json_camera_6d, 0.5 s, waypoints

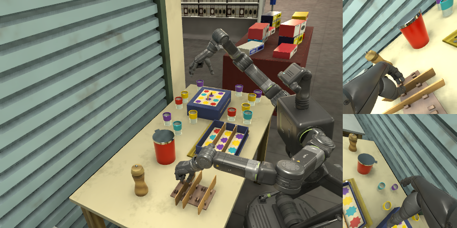R 174 -231 1457, 8 85 52, -100 7 4, 96, tips 15 -12 123, 23 106 124, 6 106 125, -10 40 66, -21 39 60. L 65 305 1193, 3 84 55, 87 24 -42, 10, tips 15 -35 125, 24 -60 126, 6 -59 125, -10 -40 66, -22 -39 60. Base. Camera 970, -8 -85 -52
{"right": {"position": [0.174, -0.231, 1.457], "rotation": [0.005, 0.524, -0.851, -0.997, 0.071, 0.037], "gripper": 0.096, "thumb": [0.015, -0.012, 0.123], "index": [0.023, 0.106, 0.124], "middle": [0.006, 0.106, 0.125], "ring": [-0.010, 0.040, 0.066], "little": [-0.021, 0.039, 0.060]}, "left": {"position": [0.065, 0.305, 1.193], "rotation": [0.487, -0.492, 0.722, 0.873, 0.245, -0.422], "gripper": 0.010, "thumb": [0.015, -0.035, 0.125], "index": [0.024, -0.060, 0.126], "middle": [0.006, -0.059, 0.125], "ring": [-0.010, -0.040, 0.066], "little": [-0.022, -0.039, 0.060]}, "base": [0.000, 0.000, 0.000]}

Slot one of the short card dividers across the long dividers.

{"right": {"position": [0.174, -0.230, 1.457], "rotation": [0.005, 0.524, -0.852, -0.997, 0.071, 0.037], "gripper": 0.096, "thumb": [0.015, -0.012, 0.123], "index": [0.023, 0.106, 0.124], "middle": [0.006, 0.106, 0.125], "ring": [-0.010, 0.040, 0.067], "little": [-0.021, 0.039, 0.060]}, "left": {"position": [0.067, 0.323, 1.204], "rotation": [0.487, -0.492, 0.722, 0.873, 0.244, -0.422], "gripper": 0.010, "thumb": [0.015, -0.034, 0.125], "index": [0.024, -0.060, 0.126], "middle": [0.006, -0.059, 0.125], "ring": [-0.010, -0.040, 0.065], "little": [-0.021, -0.039, 0.060]}, "base": [0.000, 0.000, 0.000]}
